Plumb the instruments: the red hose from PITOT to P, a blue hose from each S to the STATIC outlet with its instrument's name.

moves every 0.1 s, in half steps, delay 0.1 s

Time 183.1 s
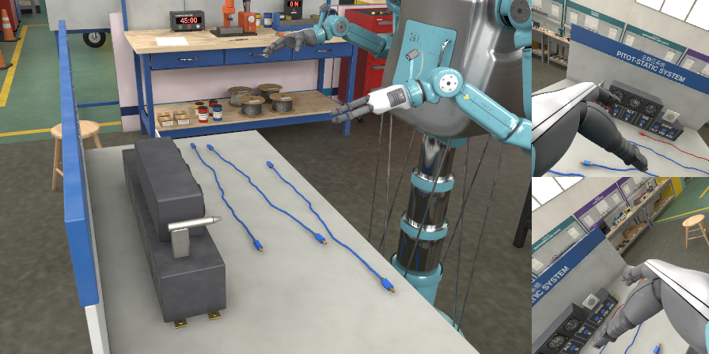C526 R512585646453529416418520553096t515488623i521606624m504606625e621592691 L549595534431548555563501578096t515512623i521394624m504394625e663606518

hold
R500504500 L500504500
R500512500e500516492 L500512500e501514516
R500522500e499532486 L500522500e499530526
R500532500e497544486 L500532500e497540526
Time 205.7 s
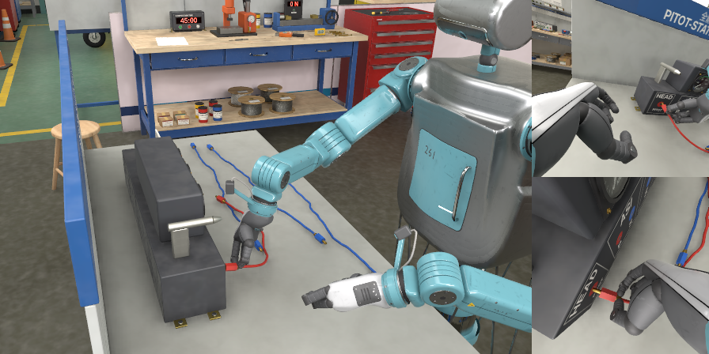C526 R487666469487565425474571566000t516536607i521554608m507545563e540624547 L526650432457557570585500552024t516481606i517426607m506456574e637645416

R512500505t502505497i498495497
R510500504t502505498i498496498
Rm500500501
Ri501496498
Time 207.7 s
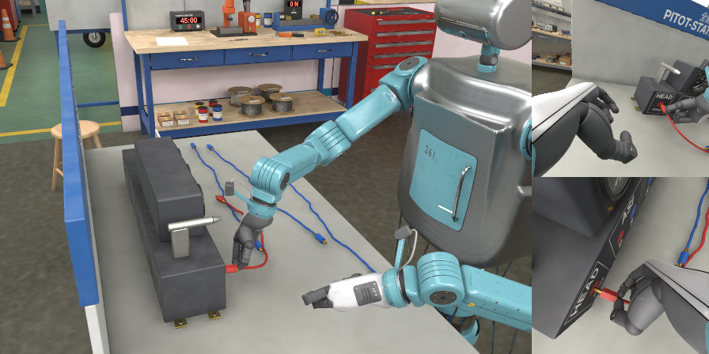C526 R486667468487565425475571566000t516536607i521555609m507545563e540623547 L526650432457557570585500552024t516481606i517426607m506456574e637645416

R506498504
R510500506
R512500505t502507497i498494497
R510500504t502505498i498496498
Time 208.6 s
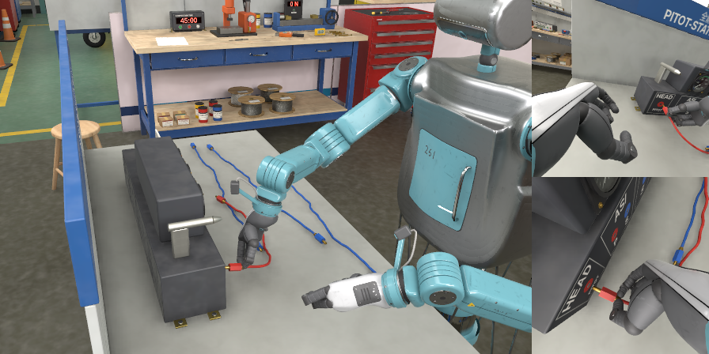C526 R489667469487565425474571566000t517535607i519554609m507545564e540625549 L526650432457557570585500552024t516481606i517426607m506456574e637645416

R492502496
R490502496
R488500497
R490498496
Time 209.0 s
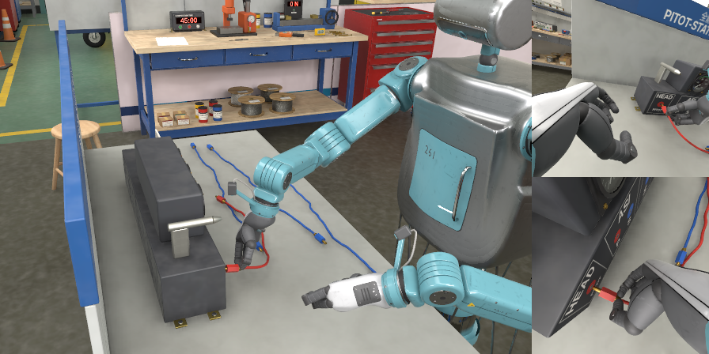C526 R487667468487565425475571566000t517535607i519554609m507545564e540623547 L526650432457557570585500552024t516481606i517426607m506456574e637645416

R492500496
Rt502506497
R494498498t502507497i501494497
Rt502508496i501494496m500500499
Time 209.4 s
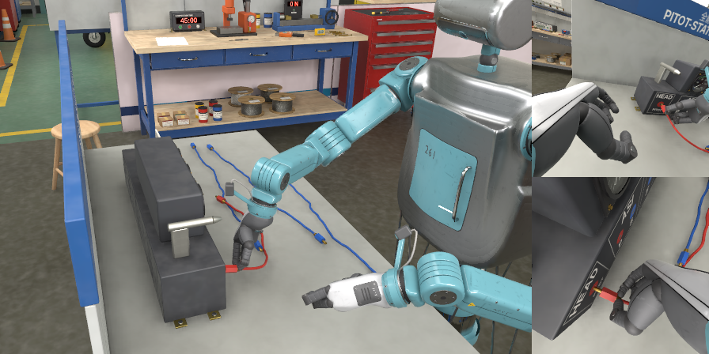C526 R486667468487565425475571566000t516536607i519554609m507545564e540623546 L526650432457557570585500552024t516481606i517426607m506456574e637645417

Ri501493496
Rt503510495i501492495
R500498500i501491495
R504498502
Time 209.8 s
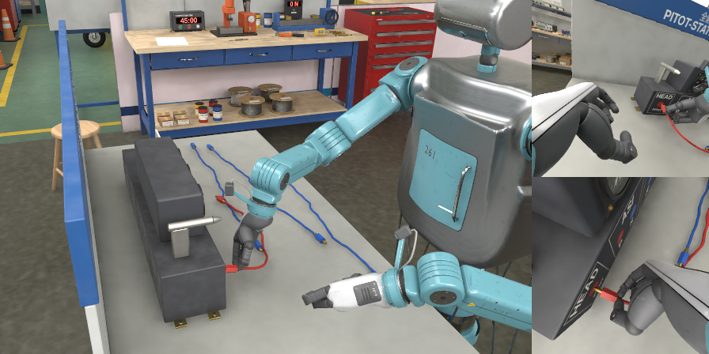C526 R486667468487565425474571566000t516536607i519554608m507545563e540623547 L526650432457557570585500552024t516481606i517426607m506456574e637645416

R506500504
R510500506t502507496i501494496
R512500505t502505497i501496497
R510502504
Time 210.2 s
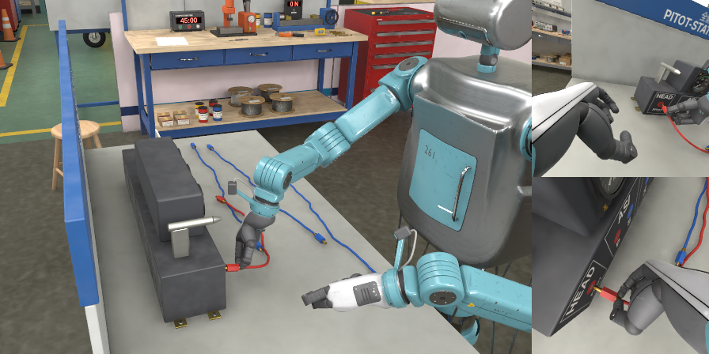C526 R488667469487565425474571566000t516536607i519554608m507545563e540624548 L526650432457557570585500552024t516481606i517426607m506456574e637645416

R506502502m500500501
hold
hold
hold
R498500498
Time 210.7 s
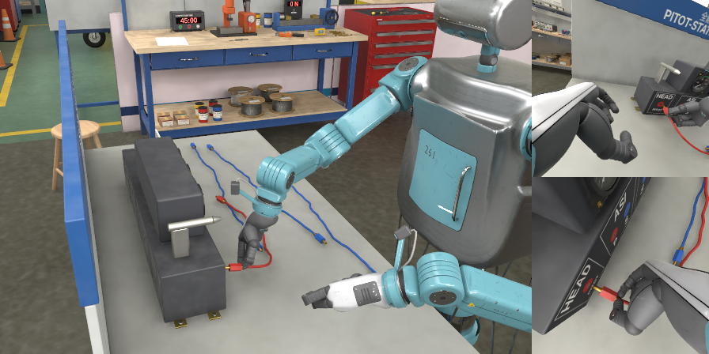C526 R489667469487565425474571566000t517536607i519554608m507545564e540625549 L526650432457557570585500552024t516481606i517426607m506456574e637645416

R496502494
R494504492
R492504492
R492502494
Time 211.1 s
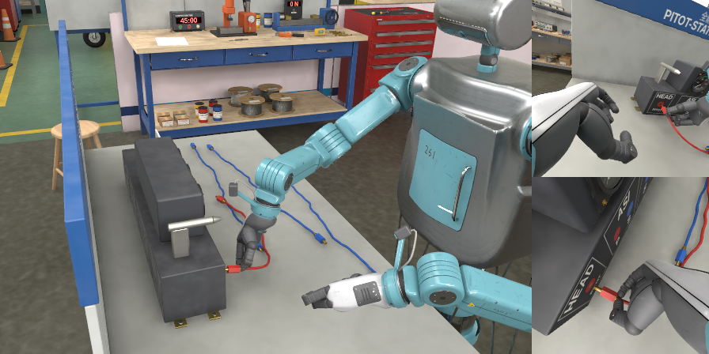C526 R488668468487565425474571566000t517536607i519554608m507545564e540624547 L526650432457557570585500552024t516481606i517426607m506456574e637645416

R492500496
R492500496e494488496
R492500496e492486498
hold
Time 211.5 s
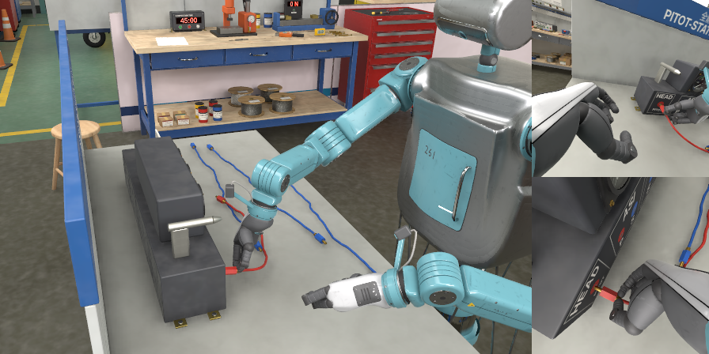C526 R486668467487565425474571566000t517536607i519554608m507545564e540622546 L526650432457557570585500552024t516481606i517426607m506456574e637645416

Ri501495498
Rt502507497i501494497
Ri501493497m500500499
Rt502510495i501491495
R498494500t503514493i503488493
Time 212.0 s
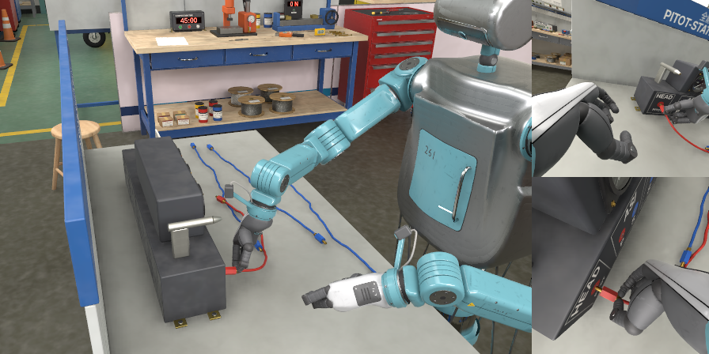C526 R486668467487565425474571566000t516536607i519554608m507545563e539622546 L526650432457557570585500552024t516481606i517426607m506456574e637645416

R496490500t503516491i503486491
R494490498
R492490498
R488492497
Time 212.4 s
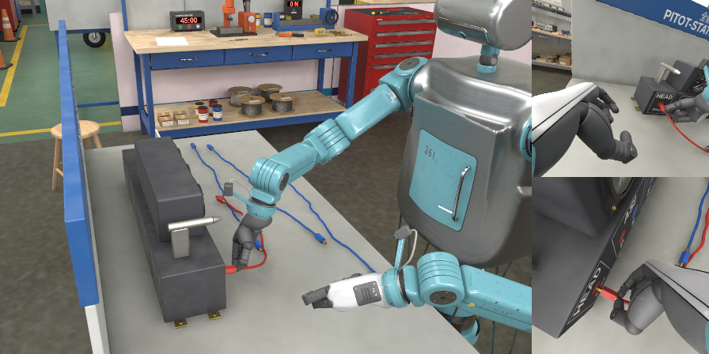C526 R486667467487565425475571566000t516537607i519555609m507545563e539621546 L526650432457557570585500552024t516481606i517426607m506456574e637645416

R484494497
R480494497e494476490
R476492497e492472492
R472492497e492474490
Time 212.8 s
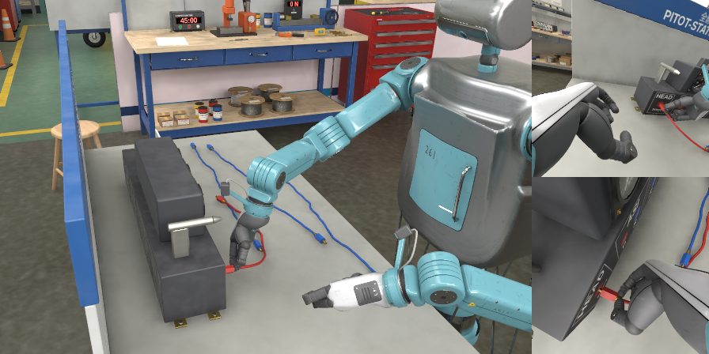C526 R484666467488566426475571566000t515537607i519555609m507545563e539619545 L526650433457557570585500552024t516481606i517426607m506456574e637645416

R468492495e493476488
R468490495e494476490
R470490495498502504500e496480492
R478494495e498488496
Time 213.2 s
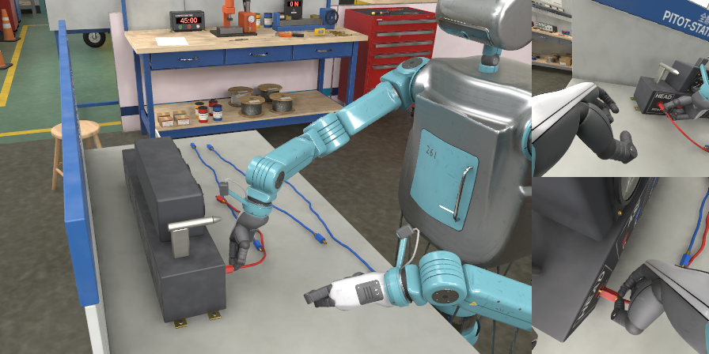C526 R484666467488566426476571567000t515537607i518555609m507545563e537616545 L527649433457557570585501552024t516481606i517426607m506456574e637645416

R488496495
R494498494
R496500496
R496500496
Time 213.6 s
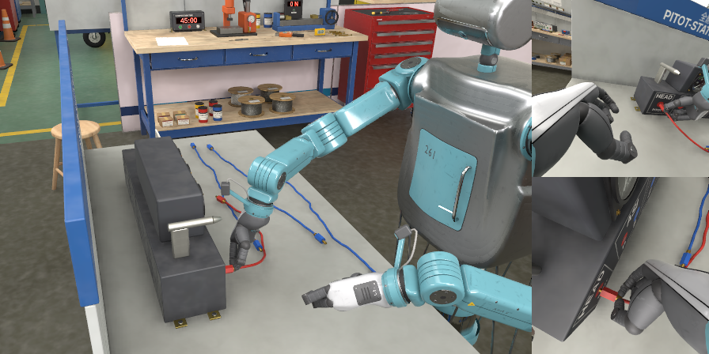C526 R484666467487565425475571566000t515537607i519555609m507545563e537617546 L526650433457557570585500552024t516481606i517426607m506456574e637645416

R496500496
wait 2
R498498496
R500496498
R498496498
hold
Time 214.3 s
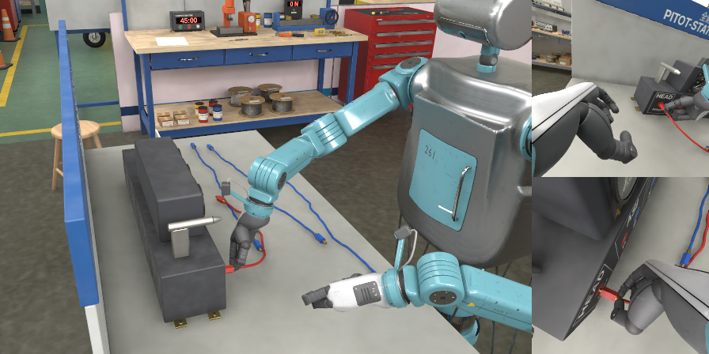C526 R484666467487565425475571566000t516537607i519555609m507545563e537617546 L526650432457557570585500552024t516481606i517426607m506456574e637645416

R494496496
R490496496
R484496497
R476494497
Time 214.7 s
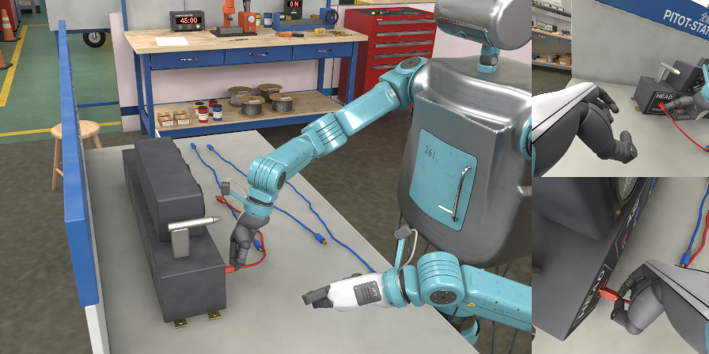C526 R484666467487566426475571566000t516537607i519555609m507545563e537617546 L526650433457557570585500552024t516481606i517426607m506456574e637645416

R472492497
R468492497
R466492496e495474488
R468490495e494474492
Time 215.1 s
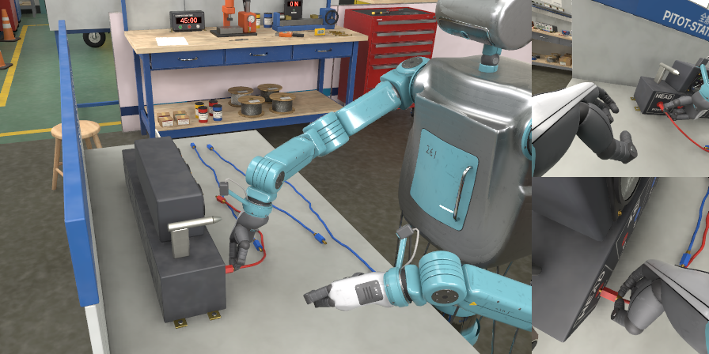C526 R484666467488566426476571566000t515537607i519555609m507545563e537615544 L527649433457557570585501552024t516481606i517426607m506456574e637645417

R478494495
R486498495
R492498494
R496500496
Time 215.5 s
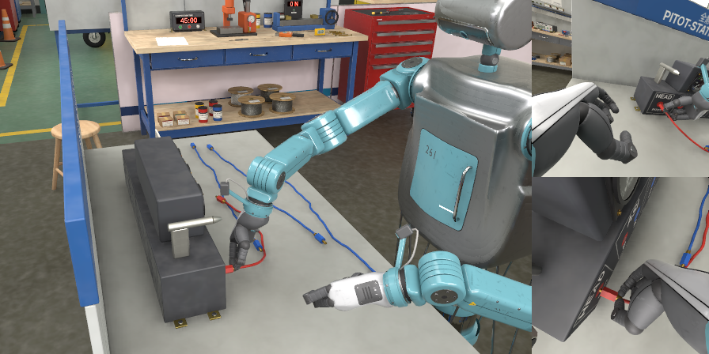C526 R484666467487566426475571566000t515537607i519556609m507545563e536615546 L526650433457557570585500552024t516481606i517426607m506456574e637645416

hold
hold
hold
R498498496
R500498498
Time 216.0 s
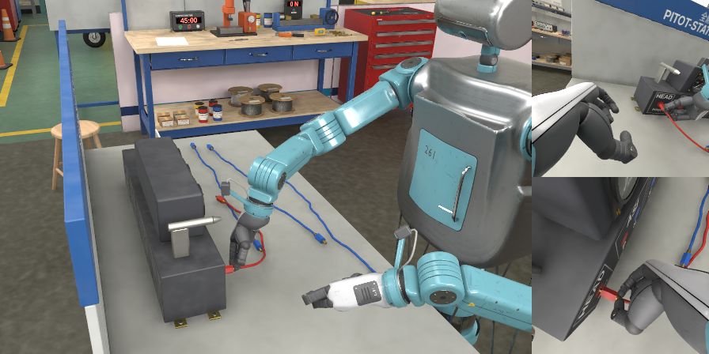C526 R484666467487565425475571566000t516537607i519555609m507545563e536616546 L526650433457557570585500552024t516481606i517426607m506456574e637645416

hold
R496498498
R494498498
R490498496
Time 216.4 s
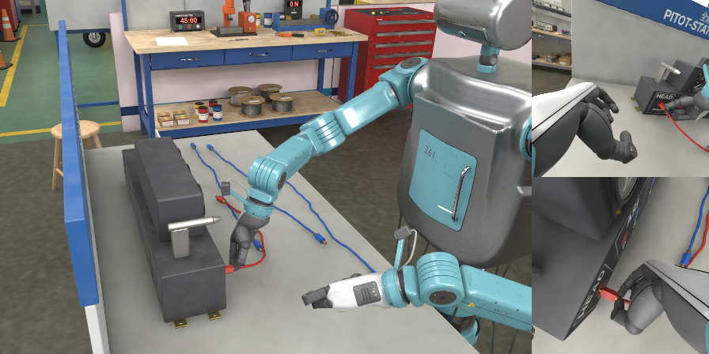C526 R484666467487565425475571566000t516537607i519555609m507545563e536616546 L526650432457557570585500552024t516481606i517426607m506456574e637645416

R484496497
R478496497
R474494497
R470494497
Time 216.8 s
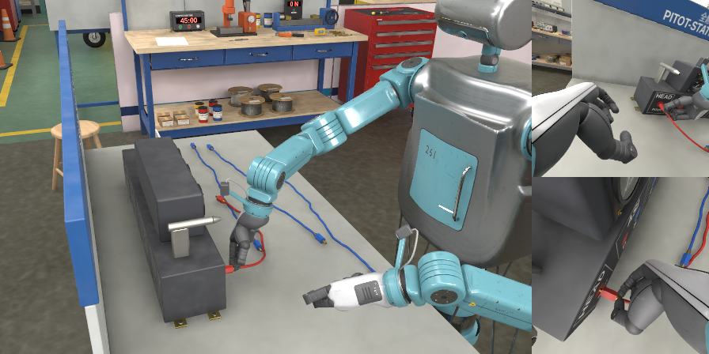C526 R484666467488566426475571566000t515537607i518556609m507545563e536615545 L527650433457557570585500552024t516481606i517426607m506456574e637645416

R468494499
hold
R468492497
hold
R470492495
R470494493
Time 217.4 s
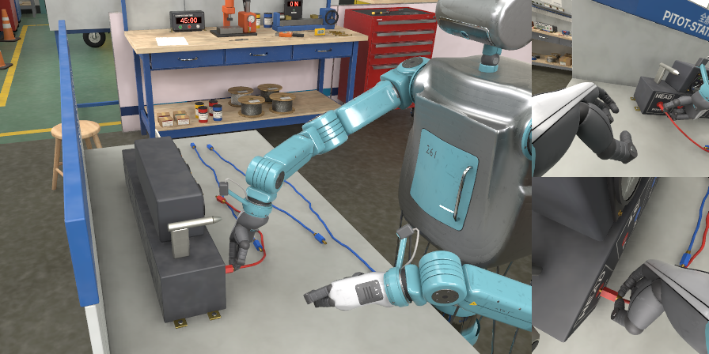C526 R484666467488566426476571566000t515537607i518556609m507545563e537615545 L527649433457557570585501552024t516481606i517426607m506456574e637645416

R470496495e498480490
R470496497
R478498497
R486498495
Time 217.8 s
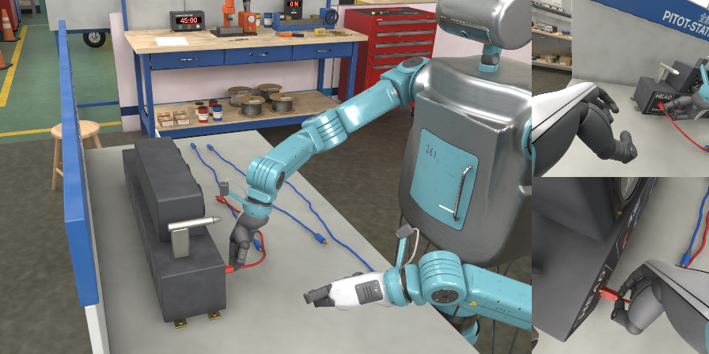C526 R484666467488566426476571566000t515537607i519556609m507545563e536614545 L527649433457557570585501552024t516481606i517426607m506456574e637645416

R492500494
R496500496
R496500496
hold
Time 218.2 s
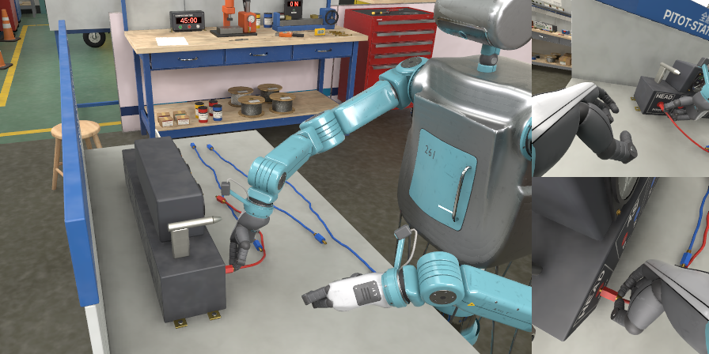C526 R484666467487565425475571566000t516537607i519555609m507545563e536615547 L526650433457557570585500552024t516481606i517426607m506456574e637645416

hold
R498498498
R500498498
hold
R498498498
R494498498
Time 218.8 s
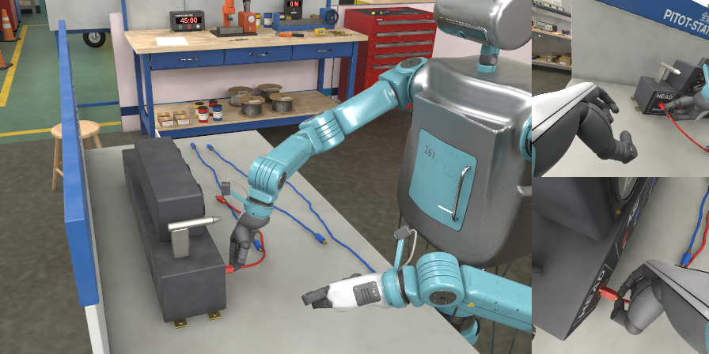C526 R484666467487565425475571566000t516537607i519555609m507545563e536615547 L526650432457557570585500552024t516481606i517426607m506456574e637645416

R492496498
R484496497
R478494497
R474494497
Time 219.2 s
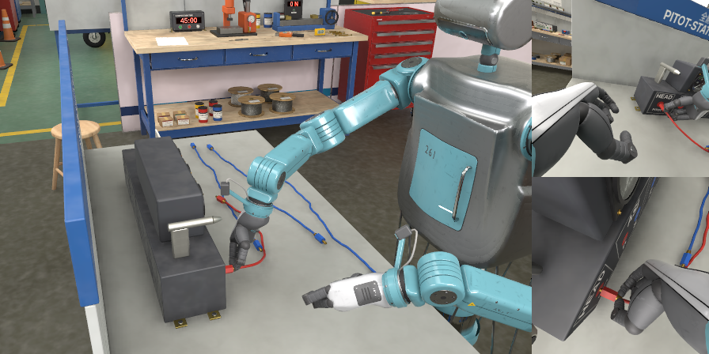C526 R484666467487566426475571566000t515537607i519556609m507545563e536614546 L526650433457557570585500552024t516481606i517426607m506456574e637645417

R470492497
R468492499
hold
hold
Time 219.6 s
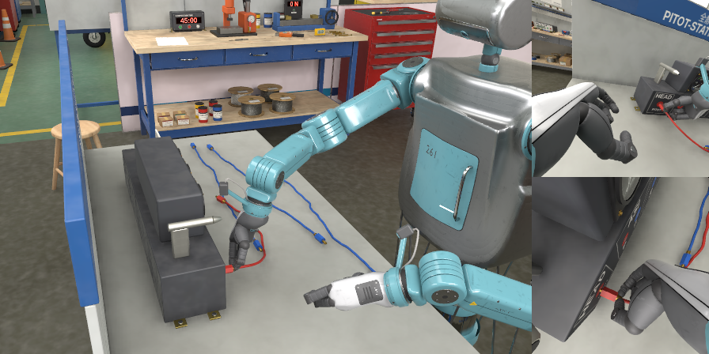C526 R484666467488566426476571567000t515538607i518556609m507545563e536614545 L527649433457557570585501552024t516481606i517426607m506456574e637645417

R470490497
R470492495
hold
R470494495
R470496497
R478496497e496488498
R486498495e494492502
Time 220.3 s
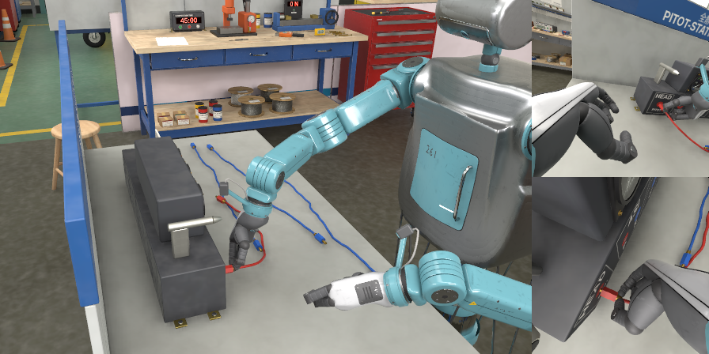C526 R484666467487566426476571566000t515537607i519556609m507545563e536614545 L527649433457557570585501552024t516481606i517426607m506456574e637645416

R492498494e496496502
R496500496
R496500496
R496500496
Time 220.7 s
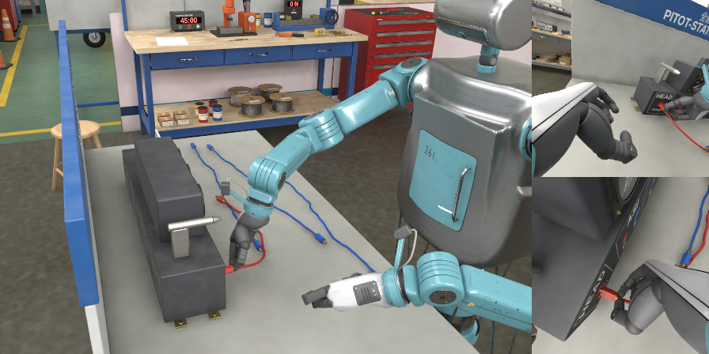C526 R484666467487565425475571566000t516537607i519555609m507545563e535614547 L526650433457557570585500552024t516481606i517426607m506456574e637645416

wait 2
R498498498
hold
R496498498
R492498498
R486496497
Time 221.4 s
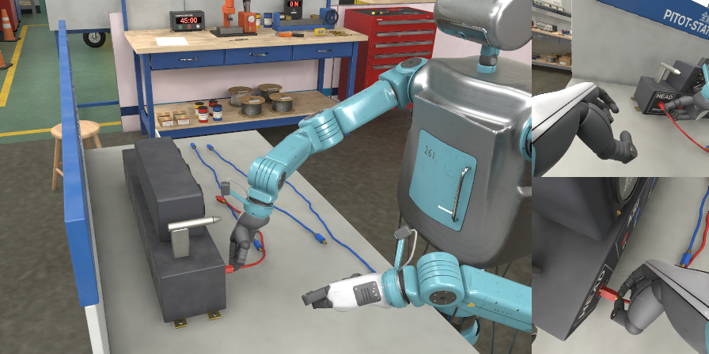C526 R484666467487565425475571566000t516537607i519555609m507545563e535614547 L526650432457557570585500552024t516481606i517426607m506456574e637645416

R478494497
R472494497
R468492497
hold
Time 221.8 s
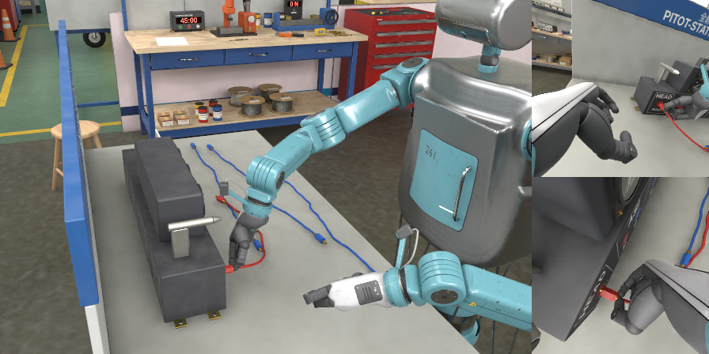C526 R484666467488566426476571566000t515537607i518556609m507545563e535613545 L527649433457557570585501552024t516481606i517426607m506456574e637645416

R474496499
hold
hold
R480496499
R488498499
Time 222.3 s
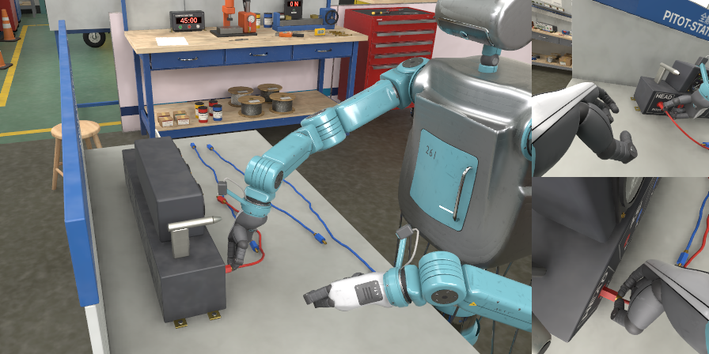C526 R483666467488566426476571566000t516537607i518556609m507545563e535613545 L527650433457557570585501552024t516481606i517426607m506456574e637645416

R494500498
R498500496
R502500498
R504500500
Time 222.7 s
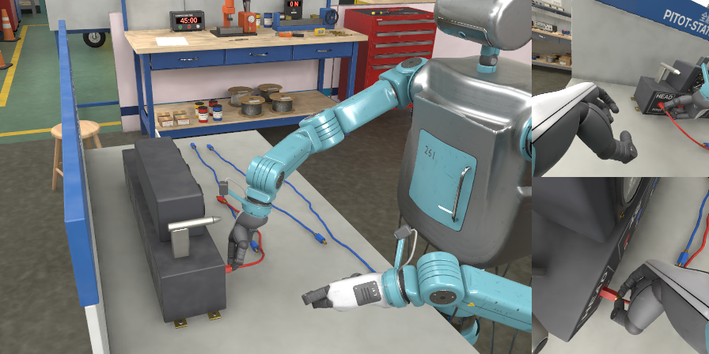C526 R483666467487565425475571566000t516537607i519555609m507545563e535613546 L526650433457557570585500552024t516481606i517426607m506456574e637645416

R504500500
R504500500
hold
hold
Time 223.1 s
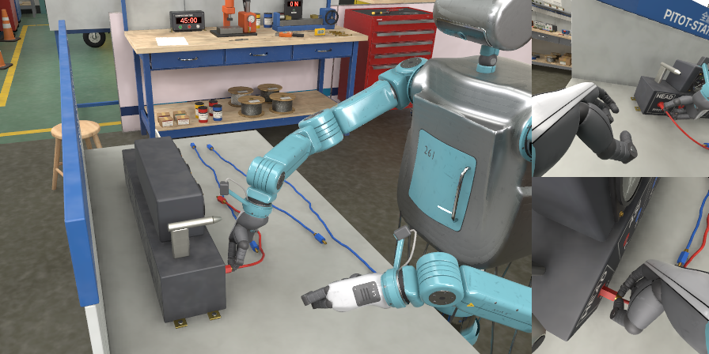C526 R484666466487565425475571566000t517537607i519555609m507545563e535614546 L526650432457557570585500552024t516481606i517426607m506456574e637645416

L506496502
Rt502508496i502492494m500500502 L514494505
R504498504t500494499i499507498m500499507 L524490509500498500500
R506496506t500485501i498518499m500499507 L532484511500496500500
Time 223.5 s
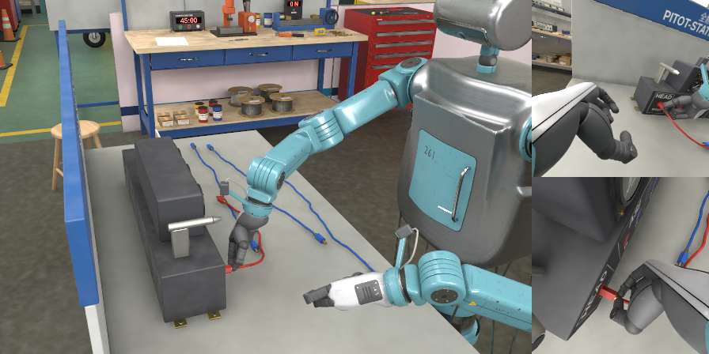C526 R484666466487565425475571566000t517537607i519555609m507545563e535614546 L527649433457557570585500552024t516481606i517426607m506456574e638645416

R511490514500498502500t499483499i498520499m500500506 L543478514500494500500
R515484519500496504500t499486500i498514500m500500506 L551476518500494500500
R521472527500494506500i499505500 L559472521500494500500
R530460535500490510500 L563470523502494500500
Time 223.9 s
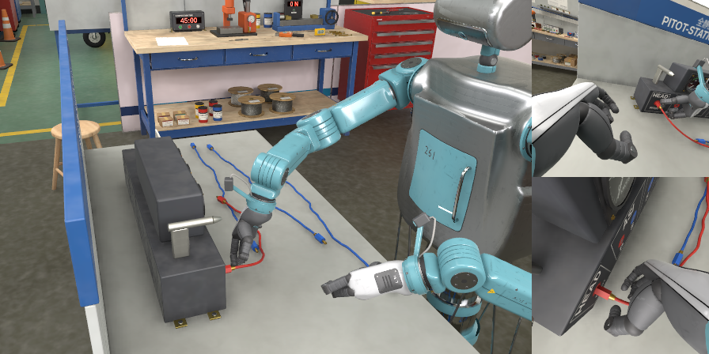C526 R486663470487565425472570566024t517521606i517575607m507544572e533616554 L537644436454557568583500556024t516481606i517426607m506456574e649645417

R538450540501486514500 L561470521502494500500
R542444544501482518500e481492573 L555474520500496500500
R546442542499478520500 L545478516500496500500
R546444538499478520500 L537482514500496498500
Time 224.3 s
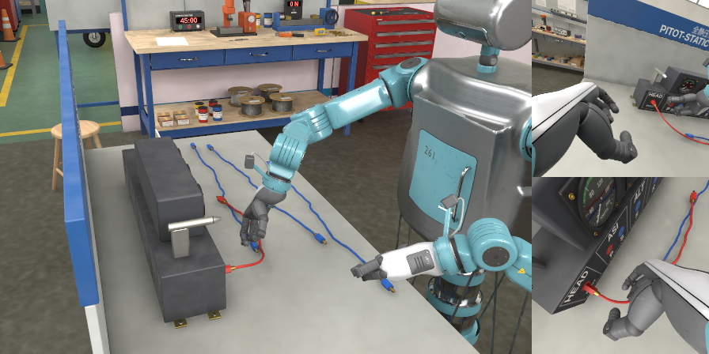C526 R493653477487564424460567563025t516519606i517575608m507544574e530615566 L549639440451557566581500559024t516481606i517426607m506456574e658645418

R535456528499482514500 L527488511
R523470519498488510500 L516492505500500500500
R510486510
R504496502
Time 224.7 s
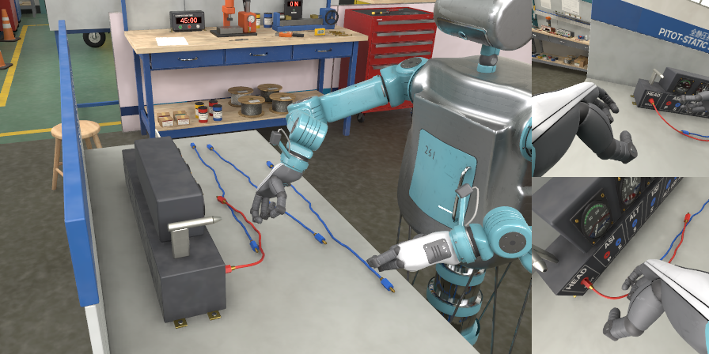C526 R501644484489562422445562556025t516519606i517575608m507544574e528614576 L555636442450557565579500561024t516481606i517426607m506456574e662644419

hold
hold
B500499500
B500493500
L500500502 B500483500
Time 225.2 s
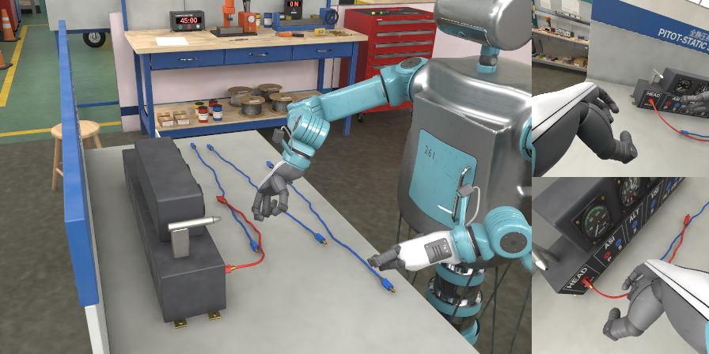C526 R501643484490562422444561556025t516519606i517575608m507544574e528614578 L554636443450557565579500561024t516481606i517426607m506456574e662644420

B500470500
B500459500
B501450500
B501443500
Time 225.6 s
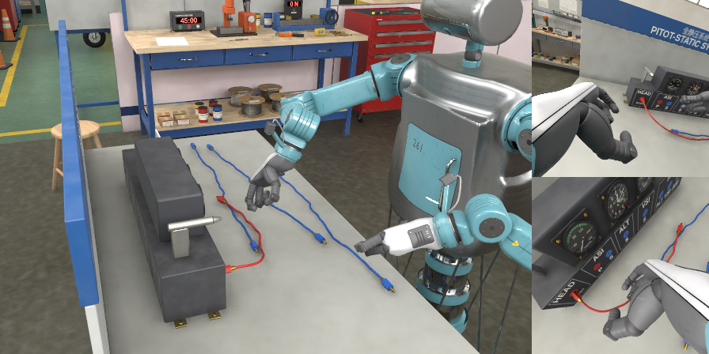C526 R495643500490562422444561556025t516519606i517575608m507544574e522614593 L548636459450557565579500561024t516481606i517426607m506456574e656644435

B501439500
B501437500
B501438500
B500441500
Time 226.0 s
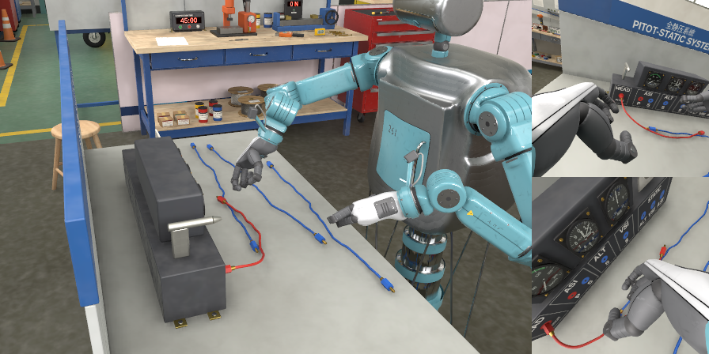C526 R485643526490561422444561556025t516519606i517575608m507544574e511614619 L538636485450557565579500561024t516481606i517426607m506456574e646644461

B500447500
L502500498 B500455500
B501465500
B501476500
